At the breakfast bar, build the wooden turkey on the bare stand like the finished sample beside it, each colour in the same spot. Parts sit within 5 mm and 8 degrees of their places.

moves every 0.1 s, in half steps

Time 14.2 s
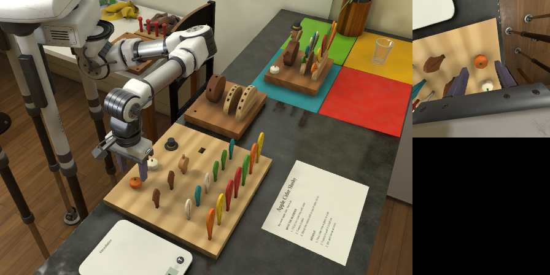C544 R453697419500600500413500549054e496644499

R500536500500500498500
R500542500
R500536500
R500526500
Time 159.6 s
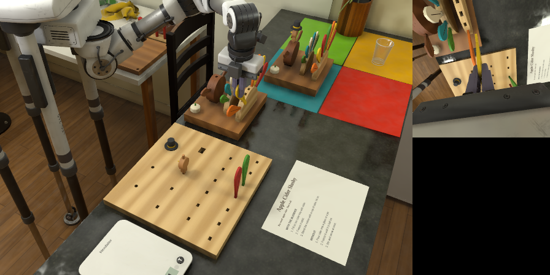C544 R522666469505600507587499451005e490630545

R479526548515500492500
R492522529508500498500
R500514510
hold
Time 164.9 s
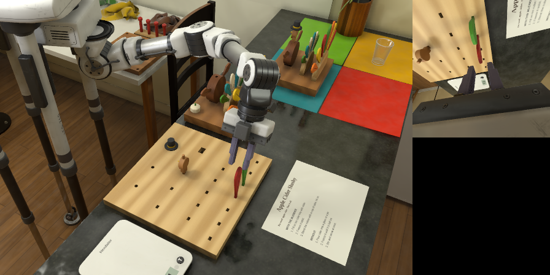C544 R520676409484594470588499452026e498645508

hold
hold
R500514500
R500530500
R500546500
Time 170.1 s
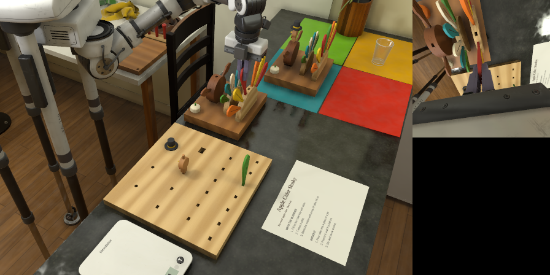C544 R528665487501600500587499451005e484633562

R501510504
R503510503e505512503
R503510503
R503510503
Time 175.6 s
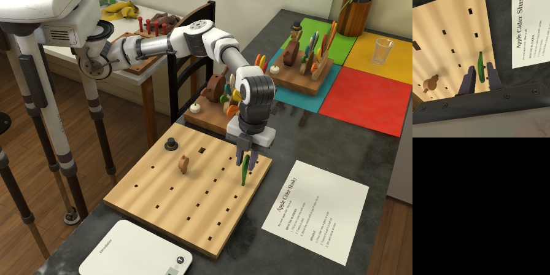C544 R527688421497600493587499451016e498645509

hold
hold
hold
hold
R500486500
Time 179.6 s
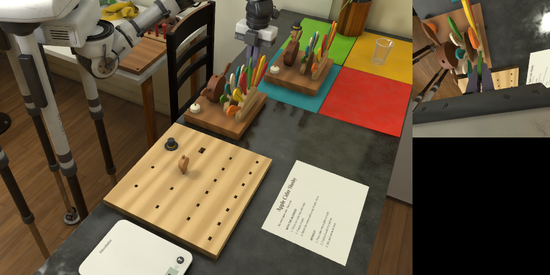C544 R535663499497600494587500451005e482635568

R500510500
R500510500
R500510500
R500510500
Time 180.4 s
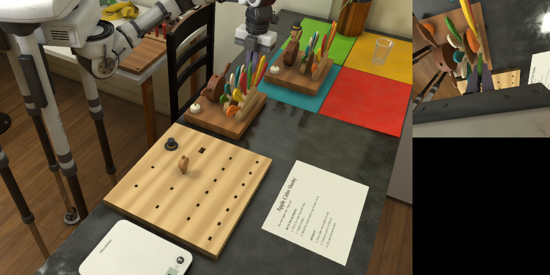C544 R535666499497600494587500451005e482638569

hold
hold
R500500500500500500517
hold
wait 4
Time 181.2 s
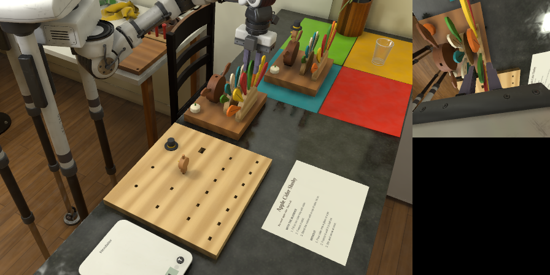C544 R535667499497600494587500451022e482638569

hold
hold
hold
hold
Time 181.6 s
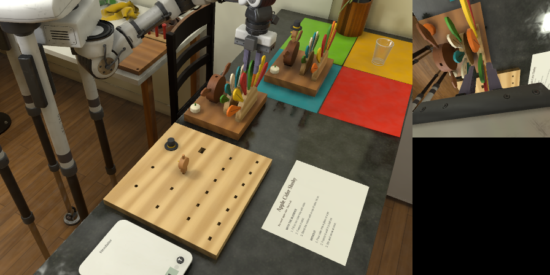C544 R535667499497600494587500451022e482638569

hold
R497486495
R493468487
R479452462
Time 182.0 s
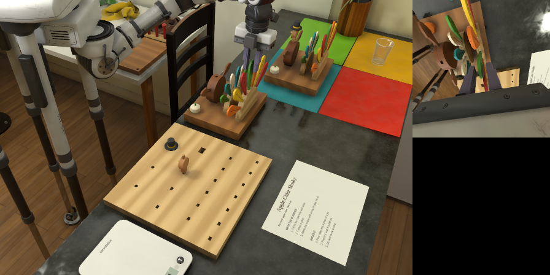C544 R534664498497600494587500451022e482636568

R464448436501498498514
R452458417
R446478410502500500500
R441498407502500500500
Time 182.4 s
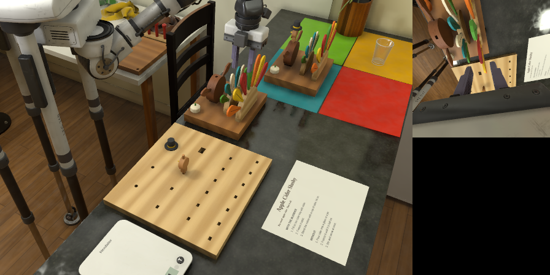C544 R525655483498600495588499452036e483629559

R441512407502500500500
R439522408502500500500e521498452
R440532411501500498500e535522447
R438540414501500498500e534524445
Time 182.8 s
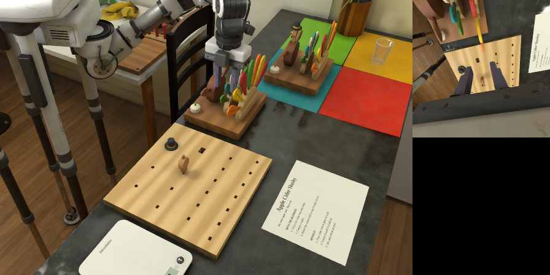C544 R512660464500600497588499452036e488629548

R439546418504500499500e524512443
R440550420
R438554422501500498500
R439558426
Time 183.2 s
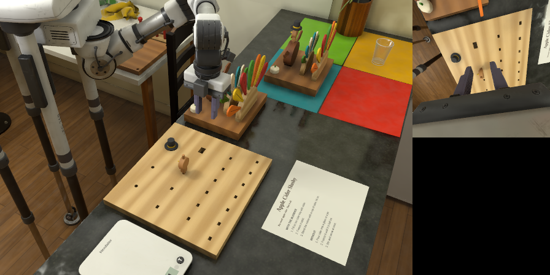C544 R499670447501600499588499452036e492630536

R442562429502500500500
R448562436
R454558445
R469546464
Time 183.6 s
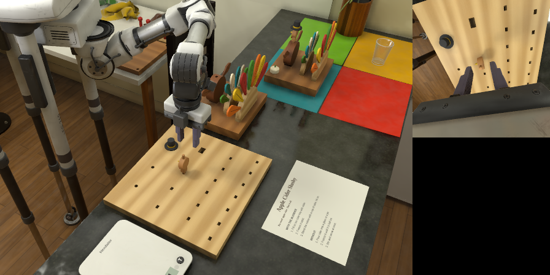C544 R488683434501600500588499452036e494632524

R483532481e508516484
R495516495
R498506499
hold
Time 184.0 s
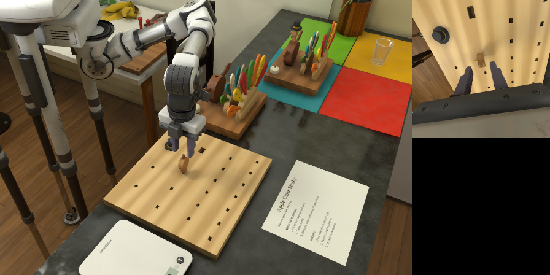C544 R485687431501600500588499452036e495634521

hold
R500518500500502500500
R500538500
R500546500500502500500
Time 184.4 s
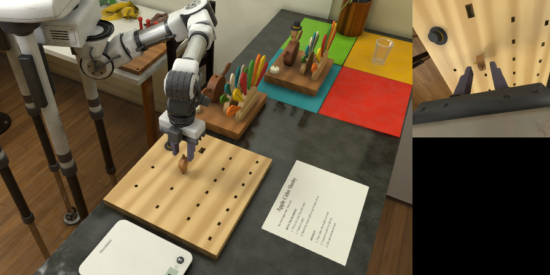C544 R485692431501600500587499451036e495635521

R500538500
R500522500
R500508500
hold
R500500500500500500464
hold
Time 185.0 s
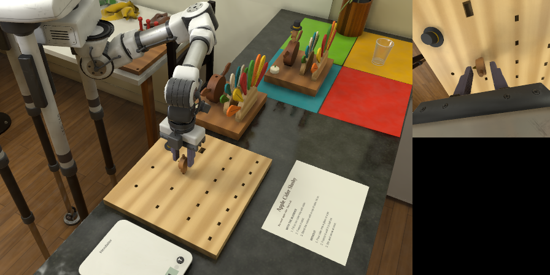C544 R485696431501600500587499451036e496637521

hold
hold
hold
hold
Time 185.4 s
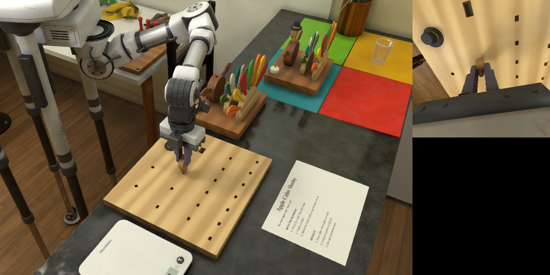C544 R486696431501600500587499451015e496637521

hold
hold
R500486500
R500472502
R503458512
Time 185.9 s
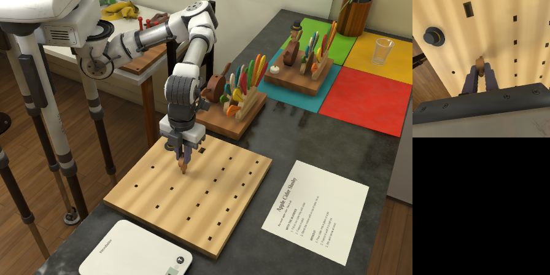C544 R486693431501600500587499451014e496636521

R506452525
R514448550e491486549
R522448575e488488573
R526450591e483490586
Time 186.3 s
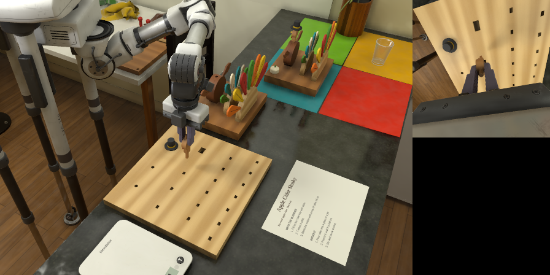C544 R488683441501600499587499451014e494633531

R526452594e478490588
R526454592e475496586
R528456592e474500580
R528458594502498501500e471502579
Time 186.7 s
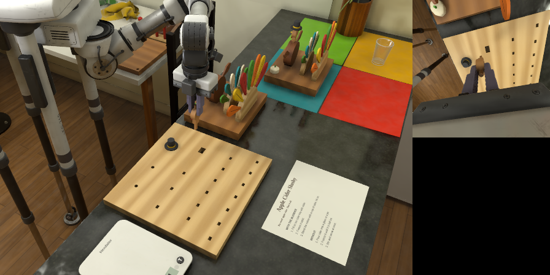C544 R494673460501600499587499451014e489632550

R529460596e468504575
R529462596e466506574
R529464596e465510570
R527466598e465512568
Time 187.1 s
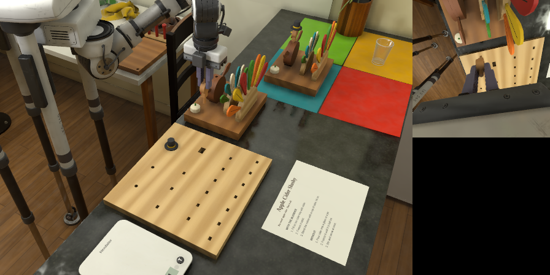C544 R500665480501600500588500452014e482633565

R527472598e464516564
R528478600500498500500e461518563
R526486601e449506561
R522498593e442496557
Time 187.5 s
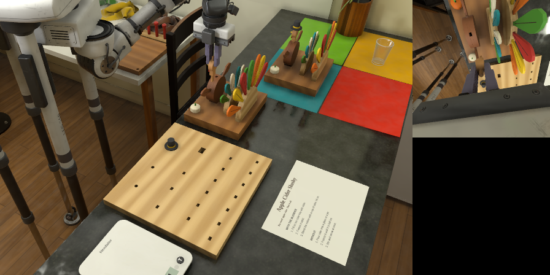C544 R506660501500600500588499452014e474636579

R519510580
R512518553
R506522527
R502514508
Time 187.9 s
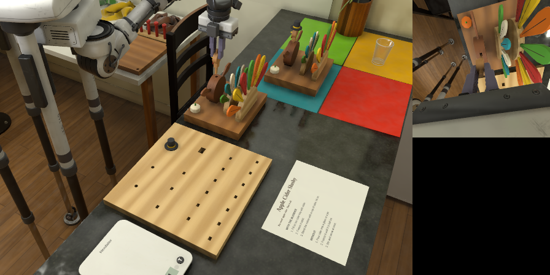C544 R509663513500600500588500452014e467638587

hold
hold
R500500500
hold
R502504500
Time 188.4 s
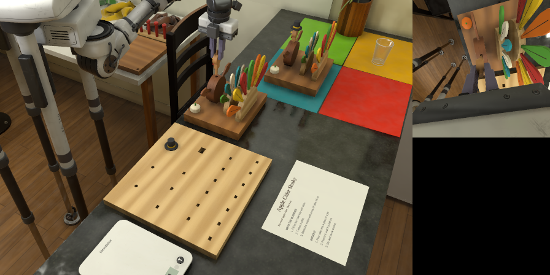C544 R509664514500600500588500452014e467638587

R502506500
R500508500
R500510500
R500510500
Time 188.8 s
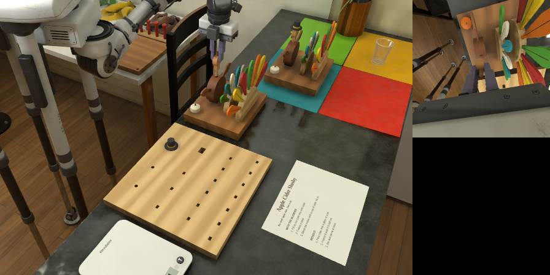C544 R509666514501600500588500452014e467639587

R500510500
R500510500
R500512500
R500512500
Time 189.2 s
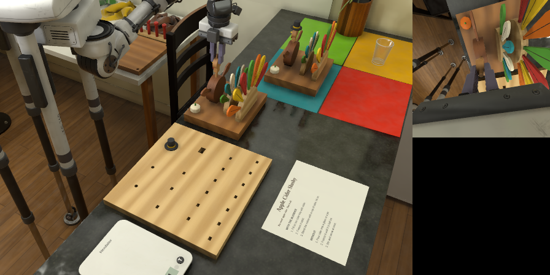C544 R509668514500600500588500452014e467640588

R500510500
R500510500
R500510500
R500510500
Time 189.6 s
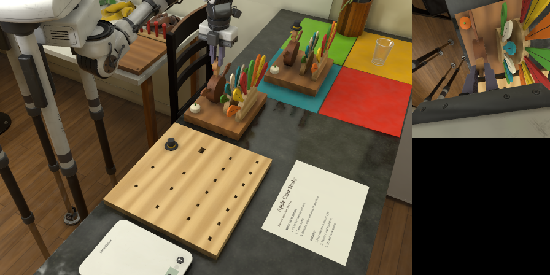C544 R510670514501600500588500452014e467641588

R500510500
hold
hold
hold
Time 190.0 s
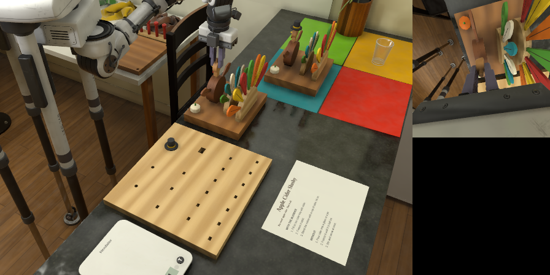C544 R510671514501600500588500452014e467642588

hold
hold
hold
R500502500500500500519
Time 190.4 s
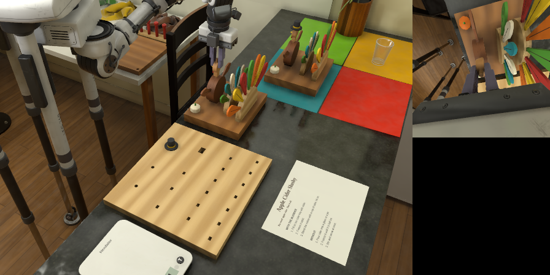C544 R510671514501600500588500452014e467642588

hold
hold
hold
hold
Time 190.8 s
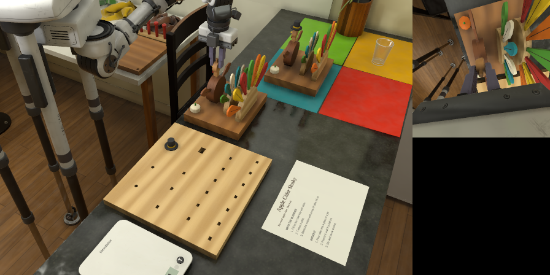C544 R509671514501600500588500452026e467642588

R500500500
hold
hold
hold
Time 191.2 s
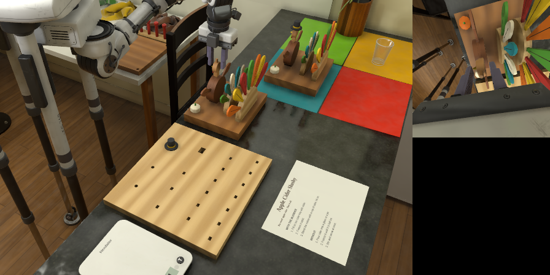C544 R509671514501600500588500452033e467642588

hold
hold
hold
hold
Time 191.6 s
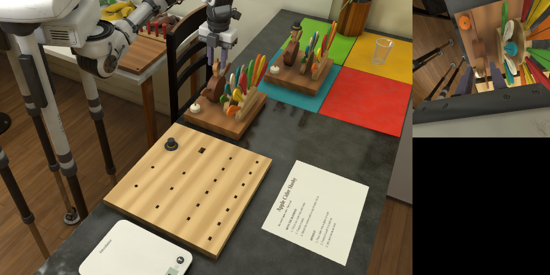C544 R509671514501600500588500452033e467642588

hold
hold
hold
hold
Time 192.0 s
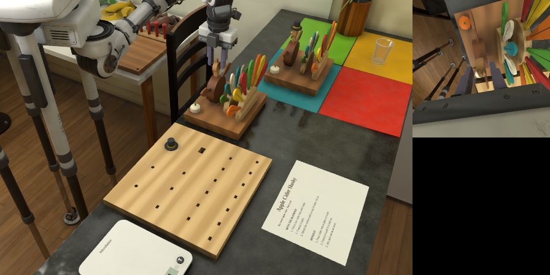C544 R509671514501600500588500452033e467642588

hold
hold
hold
R494490491
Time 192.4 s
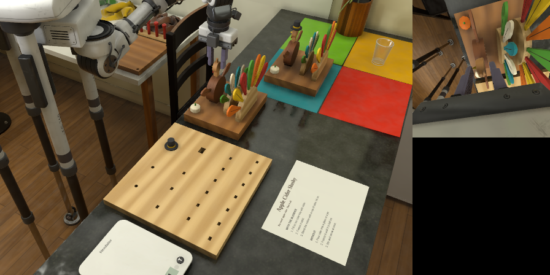C544 R509671514501600500588500452033e467642588

R486480477
R470484450
R453498425496502501510
R444516411495502503500e531490466
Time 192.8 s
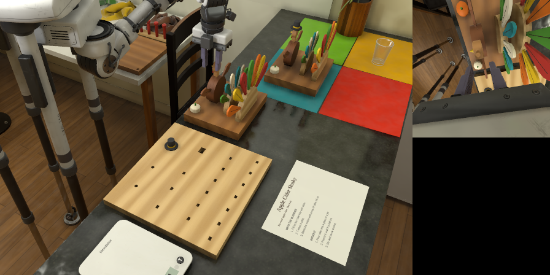C544 R503669504500600500588499452033e469638584

R444532411493500504500e535498465
R446544410493500504500e536500463
R446550412493500504500e538502460
R447552414491500504500
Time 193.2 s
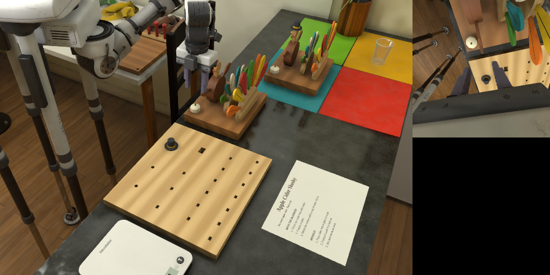C544 R492677486498600495588500452043e477637576

R449554415491500504500
R449558415493502504500
R452558417493502504500
R455556424e540506441
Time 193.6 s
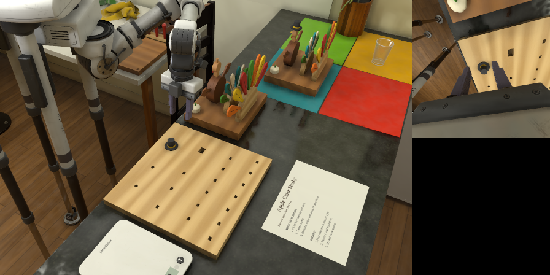C544 R481689468495599490587499451043e485637565

R462552435497500503500e536508442
R473542457e525508459
R489530478
R496516493
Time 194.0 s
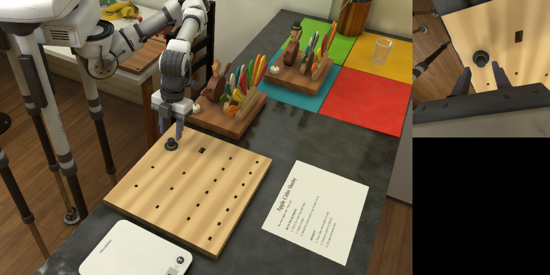C544 R475698459494599489587500451043e490638555

hold
hold
hold
R500516502498498499500
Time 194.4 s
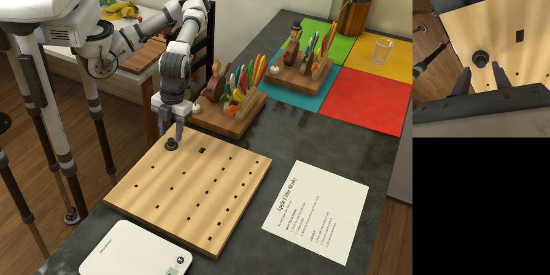C544 R475699458494599488587500451043e490639555

R500532502
R500538502
R500534500
R500520500
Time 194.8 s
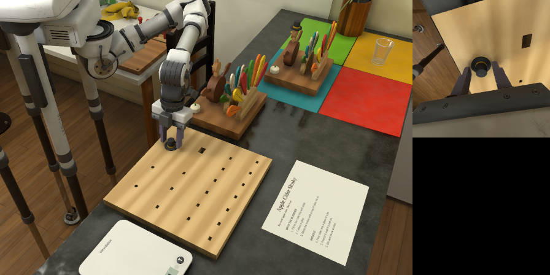C544 R475707459494599487588499452043e491641555

R500506500
hold
R500500500500500500460
R500500500500500500460
R500500500500500500460
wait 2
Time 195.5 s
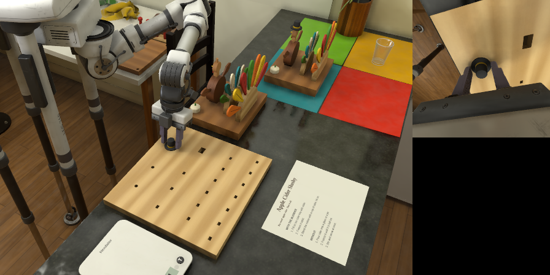C544 R475707459495599487588499452032e491641555

R500500500500500500467
hold
hold
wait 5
R503486503
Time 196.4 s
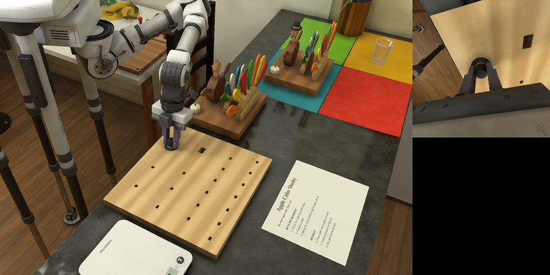C544 R475707459494599487588499452023e491641555

R506468509
R517448529
R530434550e470496554
R540426565e464502566
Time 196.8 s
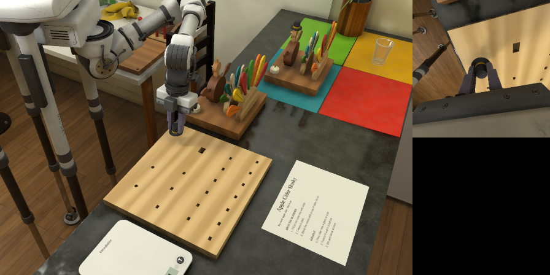C544 R480695466495599487588498452023e487639562

R543426570e461502563
R544428572
R544428572
R544428572
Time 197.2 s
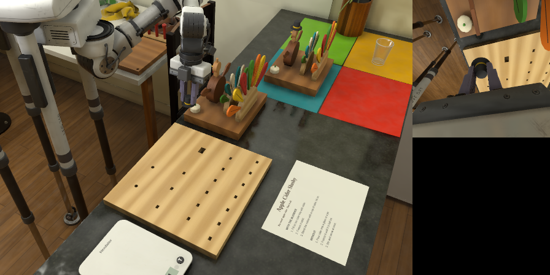C544 R489679481494599487588499452023e479639575

R544428572
R544430572e472500529
R546434573502500501500
R549440577
